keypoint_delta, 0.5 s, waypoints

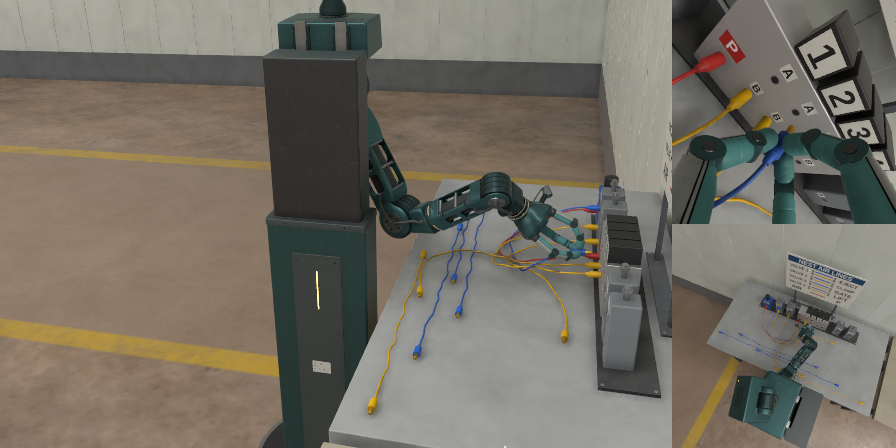R 521 760 1540, 81 51 -28, -4 -43 -90, 9, tips 0 -15 152, 7 4 148, -13 8 151. Base. Camera 874, -1 40 91, 100 4 0

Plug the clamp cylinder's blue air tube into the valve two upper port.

R506501494500499501502507518t500504498i501500501m505495497 B500500500
